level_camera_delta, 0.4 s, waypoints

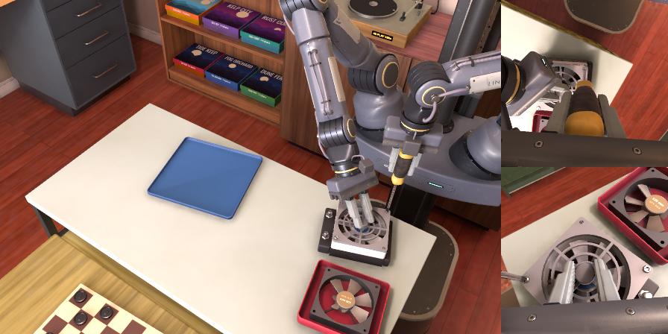R 269 880 683, 32 77 -56, -87 0 -49, 24. L 336 740 722, 0 100 -1, 96 0 -27, 31. Base. Camera 963, 0 72 70, 100 0 0

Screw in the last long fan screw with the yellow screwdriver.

R500500500501500500486 L500502500500600500486 B500501500
